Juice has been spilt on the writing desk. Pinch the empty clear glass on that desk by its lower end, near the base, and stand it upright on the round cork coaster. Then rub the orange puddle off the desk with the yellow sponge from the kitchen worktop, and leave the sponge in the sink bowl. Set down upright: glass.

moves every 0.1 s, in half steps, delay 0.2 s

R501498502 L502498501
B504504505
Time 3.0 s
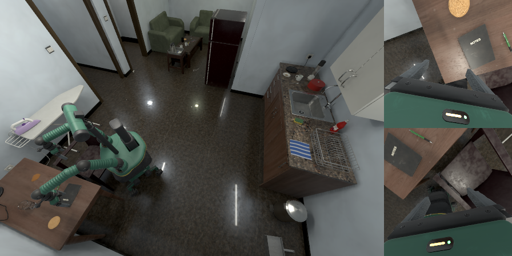C555 R184822395500600500434500575110e242762447 L224841296500600500434500575110e281774349

L501496502 B512514516
B521525528
B525530533
B521525528
R507494498 B512514516
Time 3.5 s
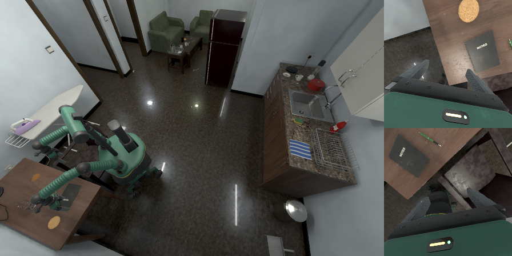C555 R185823380501600499430501571110e241762437 L231840284500600499430501571110e285774341

hold
hold
hold
hold
hold
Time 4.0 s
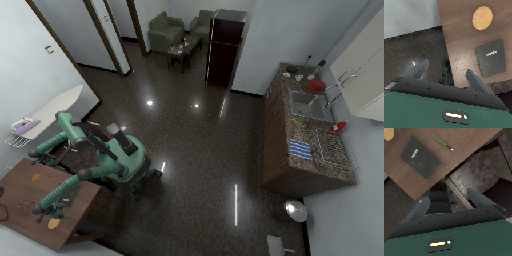C555 R188822369500600500427500568110e241761426 L238840274500600500427500568110e290774332

hold
hold
hold
hold
R491502495498500501500 L507494504497500503500
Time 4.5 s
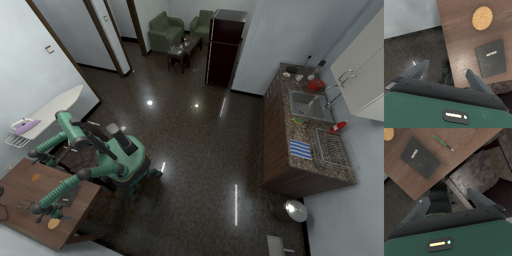C555 R188822368500600500427500568110e241762425 L238841273500600500427500568110e290774332

R483508485495500505500 L514490508494498507500
R467518470491500510500 L529484514487496509500
R452526455488500513500 L540478522482494514500
R435534442483502516500 L551472527476492518500
R427540436481502517500 L558470529475490522500
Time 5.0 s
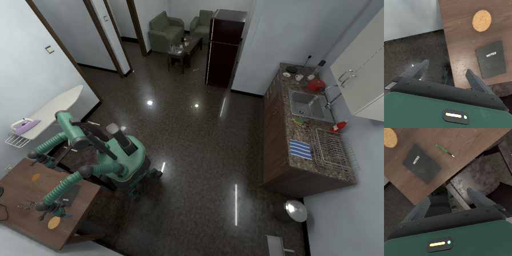C555 R183826363496600496427500568110e239762424 L242839275495600493425501567110e295770337

R422542430480500519500 L562468530473490523500
R421540428479500521500 L562468530473492521500
R420540430479502523500 L557472527476492518500
R422540430477502523500 L548476522481492515500
R422540430478500521500 L532482518487494511500
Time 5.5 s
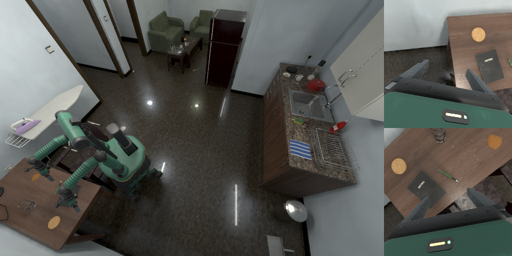C555 R163837345481596480427500569110e231764415 L257832283477592468420501560110e318761364

R421540428479500521500 L520488512492498508500
R421540428479502521500 L509494505
R423540428478502521500
R422538430478500521500
R422536430479500521500
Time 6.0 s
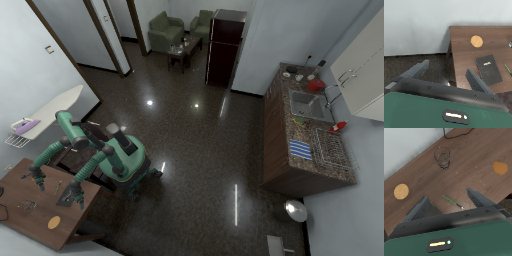C555 R143848326464586464428500570110e222770405 L263829286471586459418500558110e329763377

R422536432479502521500
R423536433478502521500
R432534439480500519500
R442528448482500518500
R458516463488500513500
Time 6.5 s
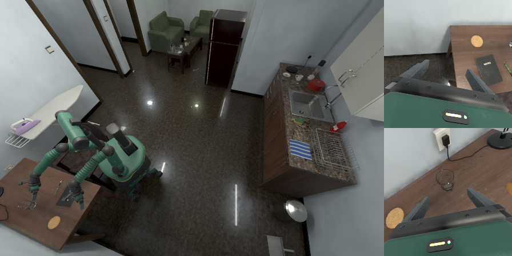C555 R123859307451571450429500570110e210782394 L263829286471587459418500558110e329763377

R475508476492500508500
R491500489495500505500
hold
hold
hold
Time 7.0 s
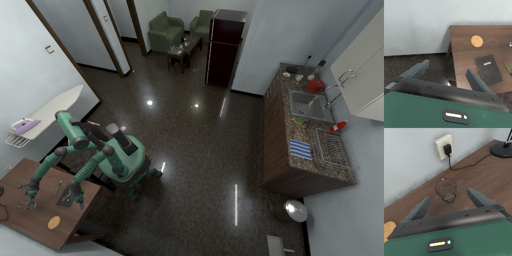C555 R115863299446563445429500570110e203790388 L263829286471587459418500558110e329763377

R499498502
hold
L501496502
hold
hold
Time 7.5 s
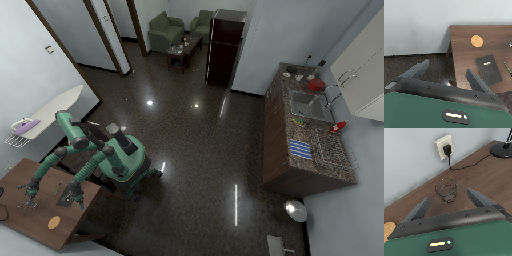C555 R115863299446563445429500570110e203791388 L263829286471587459418500558110e328763377

L502496501
hold
hold
R499506498499500502494
R496518493
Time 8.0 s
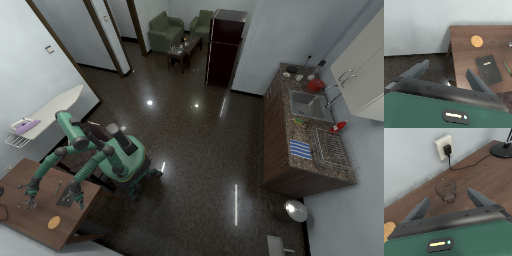C555 R115863299446563445429500570110e203791389 L263829286471587459418500558110e329763377

R490536485498502501494
R483554481497502503500
R480568476497500503500
R478568475495500505500
R481560478
